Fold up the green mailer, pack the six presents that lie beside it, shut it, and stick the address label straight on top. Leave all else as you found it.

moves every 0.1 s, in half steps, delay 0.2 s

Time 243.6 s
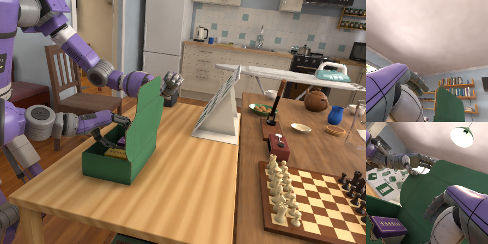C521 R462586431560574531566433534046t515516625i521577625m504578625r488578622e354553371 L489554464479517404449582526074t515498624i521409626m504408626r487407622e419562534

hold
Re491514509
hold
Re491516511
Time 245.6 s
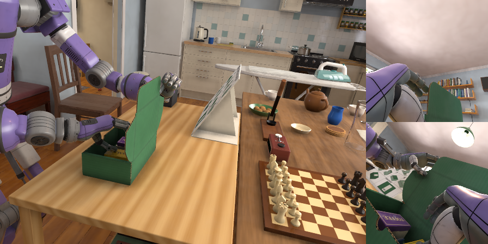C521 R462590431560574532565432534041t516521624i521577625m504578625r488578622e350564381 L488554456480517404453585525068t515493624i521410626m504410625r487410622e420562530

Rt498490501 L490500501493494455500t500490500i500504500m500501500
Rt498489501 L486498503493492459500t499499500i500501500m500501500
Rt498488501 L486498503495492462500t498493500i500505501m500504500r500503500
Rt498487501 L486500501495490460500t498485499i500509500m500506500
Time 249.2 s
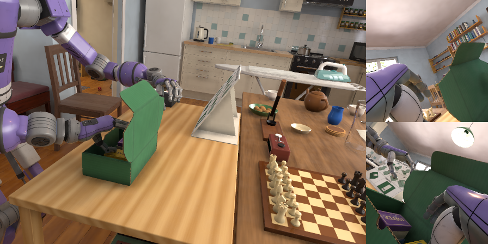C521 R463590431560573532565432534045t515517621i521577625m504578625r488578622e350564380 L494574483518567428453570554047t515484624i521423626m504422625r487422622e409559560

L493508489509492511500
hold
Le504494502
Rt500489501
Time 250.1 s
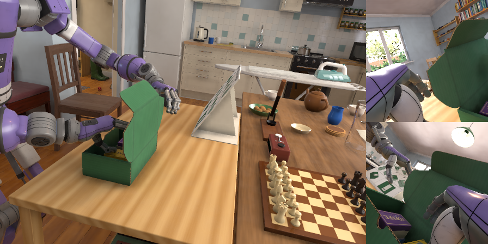C521 R463590431560574532565432534044t516518622i521577625m504578625r488578622e350563380 L492579479512580441435551556047t515484624i521423626m504422625r487422622e414550567

hold
Rt501490501
hold
L498500498
Rt500490501 L489500491500502500500
Rt500491501 L475500490500504500500
L458498499
Rt500491501 L447498508
L444498504
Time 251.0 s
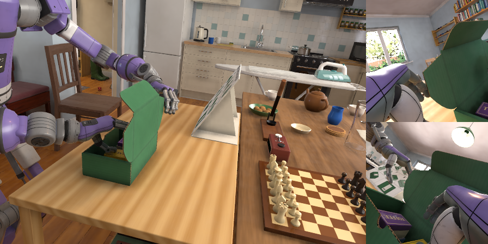C521 R463590431560574532565432534043t516519622i521577625m504578625r488578622e350563380 L489579478511580441436551557047t515484624i521423626m504422625r487422622e413550568

Rt500491501 L447496490
L452490469
Rt499492501 L463484451i501501499
L478482440
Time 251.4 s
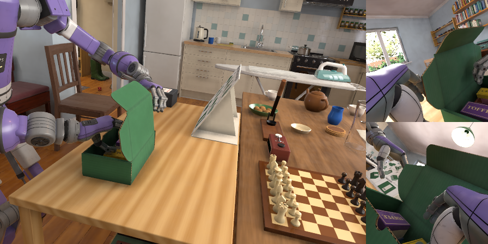C521 R462590431560574532565432534044t517519622i521577625m504578625r488578622e350563380 L478579478511580441436551557047t515484624i520422626m504422625r487422622e408546575

Rt498493502 L494482443
L501488464
R500504504t497493502 L503498492
R502486504500502500500 L512510531500502500500i501502501
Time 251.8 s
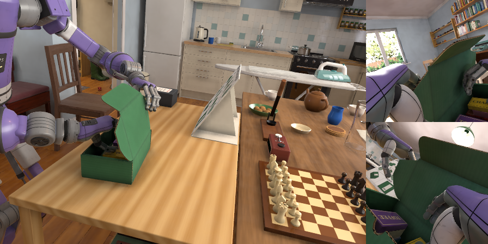C521 R462590431560574532565432534043t517519622i521577625m504578625r488578622e350563380 L473575468511580441436551557047t515484624i520421625m504422625r487422622e409551570

R501468490500504500500t496492501 L516518561
R496452448504502504500t497496501 L501516572504502498500i500505500
R486444409507500509500t500502501e487432427 L476512558508504497500
R484438391509500513500t501504500e483426429 L453514515513510493500i500502500
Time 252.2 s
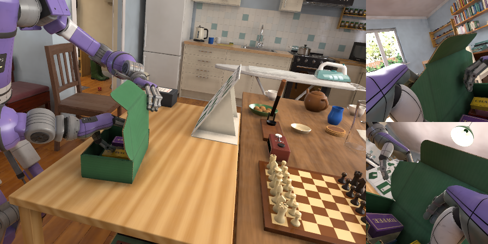C521 R462587430560574531566433533049t515513624i521577625m504578625r488578622e348566382 L475576472510580440436551558048t515484624i522421626m504422625r487422622e410547574

R486434393509498513500e482440449 L443516478517512491500i500501500
R485428401507498511500e481450461 L445516452519512493500
R487434403507498509500e486460471 L458512441517510493500
R505466396509498513500 L475506432515510493500i500499500
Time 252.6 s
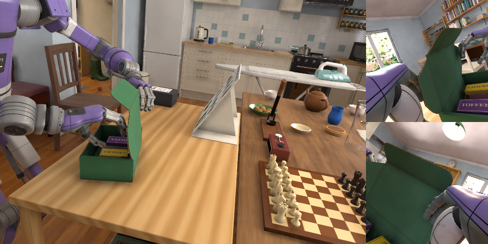C521 R459574409553577535571437530047t515516624i521577625m504578625r488578622e345552369 L467579477511584447442549565046t515484624i521423626m504422625r487422622e406543579

R528502392513498517500 L491504425515510493500
R549542405515498517500 L505504422515510493500
R557564438513498517500 L513504423513508493500i500499500
R552564502511498515500 L517508425513508493500
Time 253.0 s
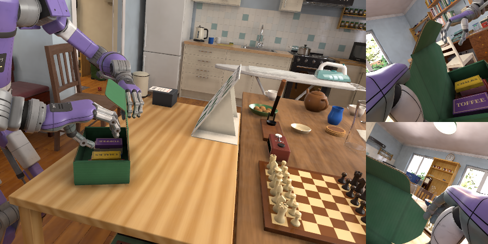C521 R460567388546579541577442527046t515516624i521577625m504578625r488578622e348547366 L461581464512589456450543575047t515485624i521423625m504422625r487422622e409553569

R538548553507500513500i500501500 L517516431513508493500
R520530552 L514534443513510493500t500498500
R509510519 L511552459513508493500
L506548478
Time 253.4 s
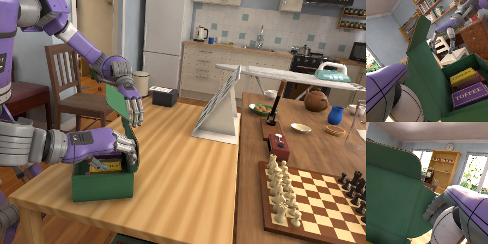C521 R470578386537579549582448523046t515516624i521577625m504577625r488578622e363551373 L464583449513592463457539581048t515485624i521422625m504422625r487422622e417557553

L500536494
L498520500
hold
L500502500502500500500t500501500
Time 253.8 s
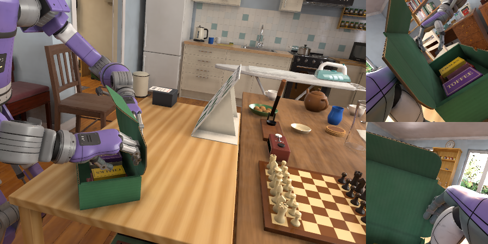C521 R471579388536579549583448523046t515516624i521578625m504577625r488578622e364552373 L466592443515594468461535585046t515484625i521422625m504422625r487422622e418560546

Rm500501500
hold
hold
R464490505481498517500
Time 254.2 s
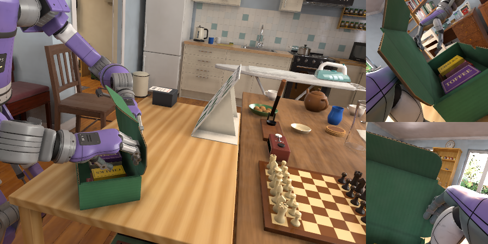C521 R471579388536579549583448523046t515516624i521578625m504577625r488578622e364552373 L466593443514594469461535585047t515484624i521422625m504422625r487422622e418560546

R425484513460498533500t500502500i500498500m500497500r500497500e439428430
R404492523451498541500t500504500i500495500m500495500r500495500
R405514533451496541500t500504500m500495500r500495500
R421536535451496541500t500504500i500495500m500495500r500494500
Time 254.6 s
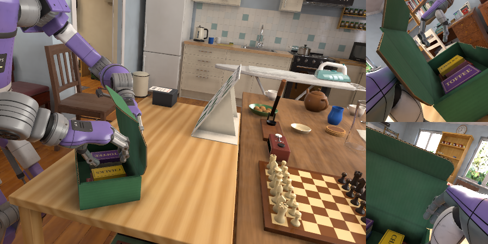C521 R461578389523592533589467532044t515517624i521577625m504576625r488577622e357545366 L466593443514594469461534585047t515484624i521422625m504422625r487422622e418560546

R440550528453498537500t500503500i500496500m500495500r500495500
R469548514470500524500t500503500i500496500
R490538505t500503500
R498536500t500500501i499500500
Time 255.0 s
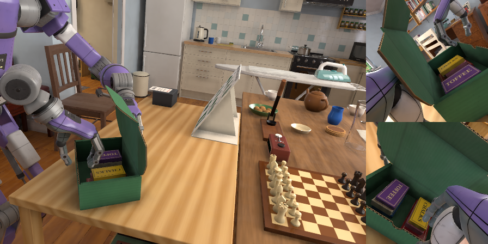C521 R444586394496600500592504538033t515522624i521570625m504569625r488569622e353536360 L466593443514594469461534585047t515484624i521422625m504422625r487422622e418560546

R500534500t500505499i500497499m500498499r500495500
R500520500t500501500i500498500m500498500r500497500
Rt500505500i500497500m500496500r500494500
R500502500i500497501m500496501r500494500
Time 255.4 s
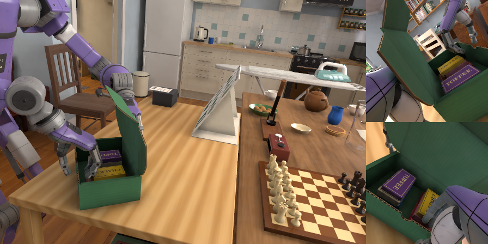C521 R444594394494600498592506538027t515525624i521568625m504567625r488566622e354539362 L466593443514594469461535585047t515484624i521422625m504422625r487422622e418560546

Rt500504500i500496500m500496500r500494500
Rt500504500i500495500m500495500r500494500
Rt500504500i500495500m500495500r500494500
Rt500504500i500495500m500495500r500494500
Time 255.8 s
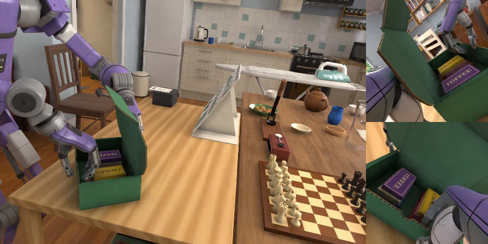C521 R444594394494600498592506538019t515529624i521564625m504563625r488559622e354539362 L466593443514594469461535585047t515484624i521422625m504422625r487422622e418560546

Rt500504500i500495500m500495500r500494499
Rt500505500i500495500m500495500
Rt500505500i500495500m500495500r500499500
Rt500505500i500494500m500495500
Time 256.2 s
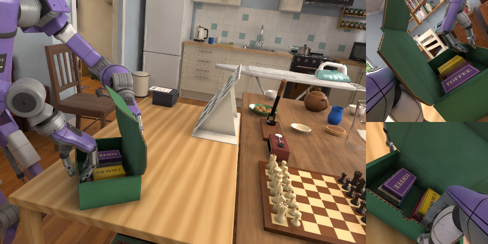C521 R444594394494600498592506538008t515534624i521557625m504556625r487553622e354539362 L466593443514594469461534585047t515484624i521422625m504422625r487422622e418560546

Rt500505500
Rt500506498i500496498m500498498r500497499
Rt501516494i499492496m500495497r501496498
Rt503524489i499487494m500493496r501495498
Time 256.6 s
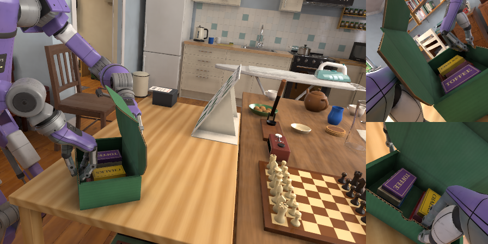C521 R444594394494600498592506538000t515537625i521553626m504553626r487553622e354539362 L466593443514594469461535585047t515484624i521422625m504422625r487422622e418560546

Rt503524489i499487494
R500498500t503524489i499486494m501491496
hold
R500496500
hold
R500496500
hold
R500496500500500500500
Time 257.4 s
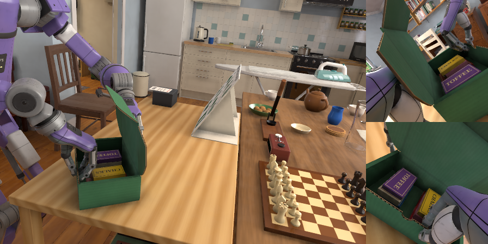C521 R444594394494600498592506538000t515539624i520551625m504552625r487552622e354539362 L466593443514594469461535585047t515484624i521422625m504422625r487422622e418560546

hold
L501496510494490500500
L504488526486472501500
R500498506500504500500 L503476542482462503500
R499498516500508500500 L500466550480462503500
R500498532500514500500 L508464563480468503500
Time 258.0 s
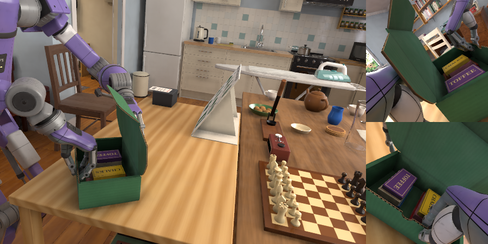C521 R444594394494600498592506539000t515539624i520551625m504552625r487552622e354539362 L466592446517592466453538579047t515484624i521422625m504422625r487422622e414563548

R500498550500524500500 L516468579480476505500e462492561
R502498564500530500500 L530472590479482507500
R503498572500532500500 L541474597479486507500
R503500572500532500500 L550478584479488507500
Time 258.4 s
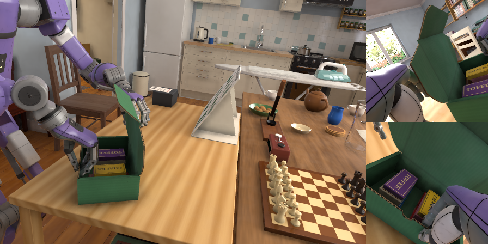C521 R443593400494600499596506529000t515539624i520551625m504551625r488551622e355541363 L468585459524587457435547560047t515484624i521422625m504422625r487422622e403566557

R505500577500534500500 L556482564481488509500
R505498567500530500500 L549490540485494509500
R504498550500522500500 L540496523492504503500
R503500538500516500500 L535498514498512500500
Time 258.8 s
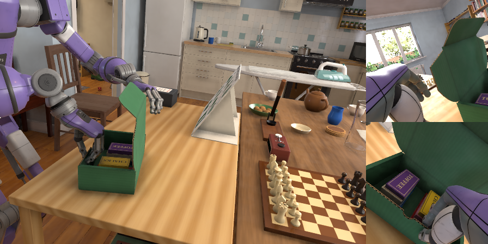C521 R444593416494600500600506505000t516539624i520552625m504551625r488550622e361549370 L478580476523581446427551545047t515484624i521422625m504422625r487422622e402558570

R504500534500514500500 L531500512500516500500
R504498532500514500500 L533500516502514500500e547436509
R504498534500514500500 L535502520502512500500
R504500534500514500500e524510526 L531500514500512502500
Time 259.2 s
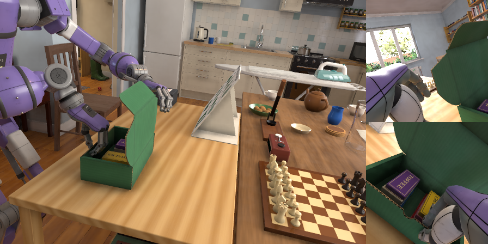C521 R445593425494600501599506491000t516539624i520552625m504551625r488550621e367555377 L485579479518580442430552549047t515484624i521422625m504422625r487422622e411545574

R502500526500510500500 L524498508498512500500e507516480
R501498512498506500500 L512498503
R500498504 L502500500500502500500
hold
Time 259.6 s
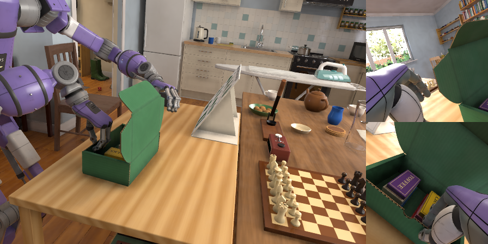C521 R445593432495600502598506481000t516539624i520552625m504551625r488550621e371558382 L492579483513580441434551555047t515484624i521422625m504422625r487422622e415543572

hold
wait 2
R500502500
R500502500500500502500t501524489r500498499
hold
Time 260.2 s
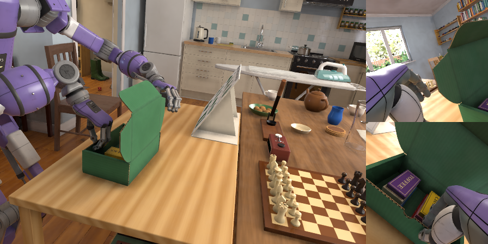C521 R445593432495600501598505480000t516539624i520552625m504551625r488550621e372558383 L492579483512580441434551555047t515484624i521422625m504422625r487422622e415543572

hold
R500500500500488500500
R500500500500478500500t501519493i500490496m500494497
R500500500500482500500t500506498i500496499m500498499r500499500
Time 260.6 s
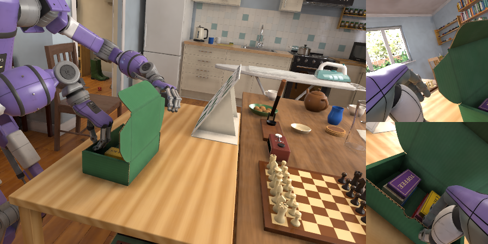C521 R445594432494600501598506480000t516539624i520552625m504551625r487550621e372558383 L492579483512580441434551555047t515484624i521422625m504422625r487422622e415543572

Rt500499500i499500500m500501500r500502501
Ri499500499m500502500r500503501
Rt499499499i500501499m500503500r500504500
Rt500499499i500502499m500503500r500503500
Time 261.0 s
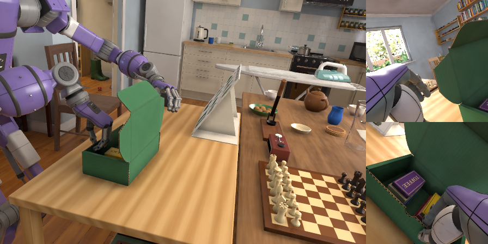C521 R445594432494600500599506491000t516538624i521554626m504551625r488549621e371557381 L492579483512580441434551555047t515484624i521422625m504422625r487422622e415543572

Rt499495500i500507500m500507500r500507500
Rt499488500i500512500m500512500r500514500
Rt499490500i501511500m500512500
Rt500495500r500509500
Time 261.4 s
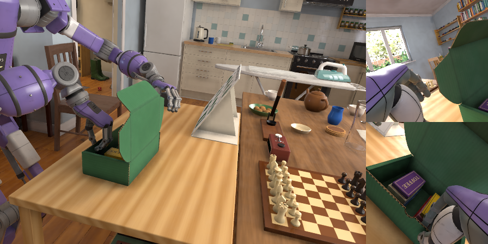C521 R445594432494600500599506491006t516535624i520557625m504556625r488554621e371557381 L492579483512580441434551555047t515484624i521422625m504422625r487422622e415543572

hold
hold
R500496500t500498500i500502500m500503500r500503500
R500470500500492500500
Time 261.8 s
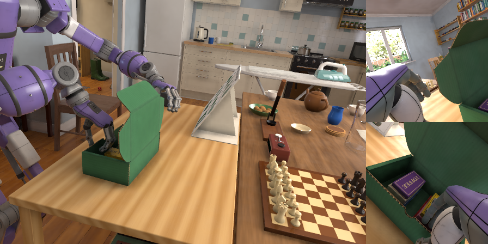C521 R445594432494600500599506491026t515526624i521567625m504567625r488568621e371557381 L492579483512580441434551555047t515484624i521422625m504422625r487422622e415543572

R502448500500482498500
R508452503494468494500
R516470507487456489500
R523488514483450485500
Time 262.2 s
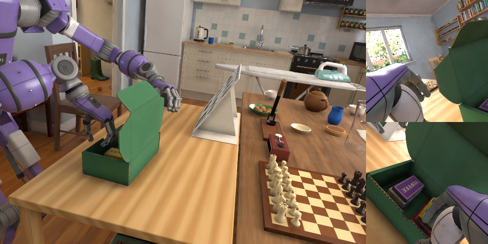C521 R445588432494600500600506497030t515524624i521569625m504570625r488570621e372554380 L492579483512580441434551555047t515484624i521422625m504422625r487422622e415543572

R529498516483450485500t500496500i500504500m500503500r500503500
R535504516483448483500t500491500i500509500m500509500r500509500
R537508515485448483500t500486500i500514500m500513500r500513500
R535510514485450485500t500486500i500514500m500514500r500514500e516480495
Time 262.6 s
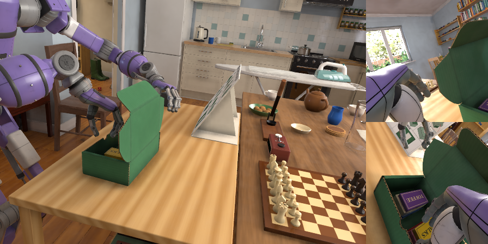C521 R450584435506599489595498531032t515523624i521570625m504571625r487571621e374550378 L492579483512580441434551555047t515484624i521422625m504422625r487422622e415543572

R535510514483450485500
R533512514485450483500m500504500
R527516512485448483500
R520522507483448485500
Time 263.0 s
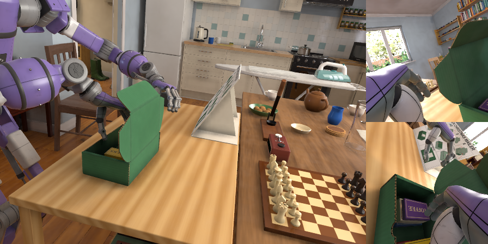C521 R459586438523596482576494565064t515508624i521587625m504587625r487587622e378546377 L492579483512580441434551555047t515484624i521422625m504422625r487422622e415543572

R510524503485454485500
R504518500491470489500
hold
R500500500500498500500
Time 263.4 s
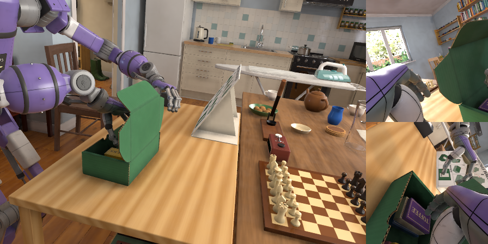C521 R464590440541590483546495589066t515506624i521587625m504587625r487588621e380543376 L492579483512580441434551555047t515484624i521422625m504422625r487422622e415543572

hold
hold
R498512496500510500500 L508500476500512500500
R499524492500518500500 L511500457500520500500
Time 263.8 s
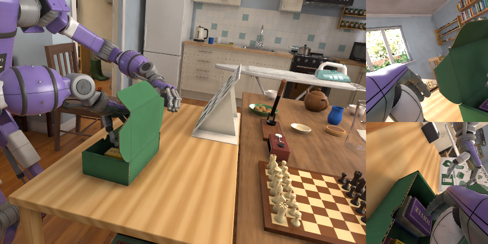C521 R464591440543589484541496591066t515506624i521587625m504587625r487588621e380543376 L492579483512580441434551555047t515484624i521422625m504422625r487422622e415543572

R498530494500514500500 L505500462500516500500
R500526498 L493500483
R498524500 L488502495
Rt504501501 L486504499
